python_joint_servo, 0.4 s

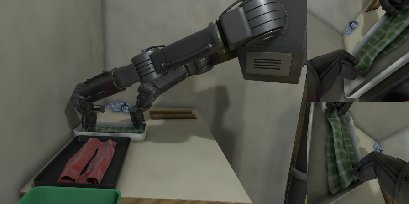R joints 66 -9 -105 58 37 -82 94, 538 68 32, -6 -20 -98, 96 -27 0, 0, tips 14 37 103, 17 48 106, 3 44 104, -11 41 103, -23 42 92. L joints 65 14 -81 11 126 -50 -87, 676 220 28, 11 2 -99, -53 85 -4, 0, tips 14 -38 102, 18 -49 105, 4 -47 104, -11 -45 102, -23 -47 92. Torso joints 834. Base. Camera -30 826 373, 53 -82 -24, -84 -55 2
right.servo_j([1.160, -0.160, -1.825, 1.009, 0.647, -1.430, 1.641])
right.gripper.move(0.000)
right.move_thumb(0.014, 0.037, 0.103)
right.move_index(0.017, 0.048, 0.106)
right.move_middle(0.003, 0.044, 0.104)
right.move_ring(-0.011, 0.041, 0.103)
right.move_little(-0.023, 0.042, 0.092)
left.servo_j([1.138, 0.248, -1.419, 0.189, 2.198, -0.868, -1.524])
left.gripper.move(0.000)
left.move_thumb(0.014, -0.038, 0.102)
left.move_index(0.018, -0.049, 0.105)
left.move_middle(0.004, -0.047, 0.104)
left.move_ring(-0.011, -0.045, 0.102)
left.move_little(-0.023, -0.047, 0.092)
torso.move(0.834)
base.move(0.000, 0.000, 0.000)

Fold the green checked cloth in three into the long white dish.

right.servo_j([1.169, -0.161, -1.837, 1.012, 0.660, -1.427, 1.646])
right.move_thumb(0.015, 0.052, 0.096)
right.move_index(0.017, 0.035, 0.101)
right.move_middle(0.003, 0.042, 0.103)
right.move_little(-0.023, 0.043, 0.092)
left.servo_j([1.137, 0.250, -1.419, 0.193, 2.196, -0.867, -1.522])
left.move_thumb(0.015, -0.049, 0.096)
left.move_index(0.017, -0.040, 0.101)
left.move_middle(0.004, -0.045, 0.103)
left.move_ring(-0.011, -0.046, 0.102)
left.move_little(-0.023, -0.046, 0.092)
